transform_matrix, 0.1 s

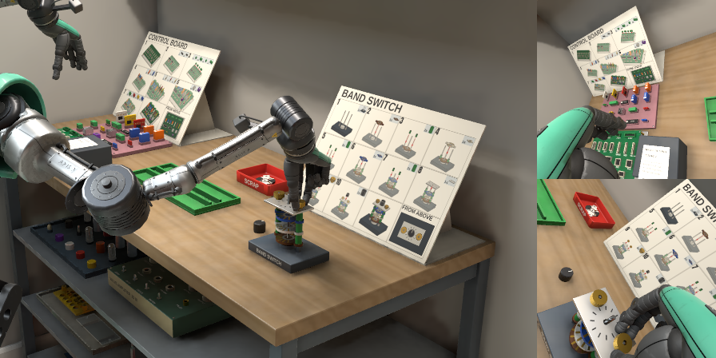R 247 -726 972, 0 1 -100, 100 -3 0, 18, tips 16 31 124, 24 63 125, 6 64 125, -10 40 66, -22 39 60. L 506 -67 1127, 0 0 -100, -100 0 0, 96, tips 15 12 123, 21 -106 124, 4 -106 125, -13 -107 122, -28 -104 102. Base. Camera -1091 -1107 1525, 89 30 -34, 32 -95 1
right matrix: 0.032 0.999 -0.004 0.247 0.999 -0.032 0.007 -0.726 0.007 -0.004 -1.000 0.972; gripper: 0.018; thumb: 0.016 0.031 0.124; index: 0.024 0.063 0.125; middle: 0.006 0.064 0.125; ring: -0.010 0.040 0.066; little: -0.022 0.039 0.060
left matrix: 0.001 -1.000 0.000 0.506 -1.000 -0.001 0.000 -0.067 0.000 0.000 -1.000 1.127; gripper: 0.096; thumb: 0.015 0.012 0.123; index: 0.021 -0.106 0.124; middle: 0.004 -0.106 0.125; ring: -0.013 -0.107 0.122; little: -0.028 -0.104 0.102
base: 0.000 0.000 0.000

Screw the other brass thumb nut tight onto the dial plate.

right matrix: 0.129 0.992 -0.003 0.247 0.992 -0.129 0.002 -0.726 0.002 -0.004 -1.000 0.972; gripper: 0.001; thumb: 0.015 0.038 0.122; index: 0.024 0.061 0.125; middle: 0.006 0.062 0.124; ring: -0.010 0.040 0.065; little: -0.021 0.039 0.058
left matrix: 0.000 -1.000 0.000 0.506 -1.000 0.000 0.000 -0.067 0.000 0.000 -1.000 1.127
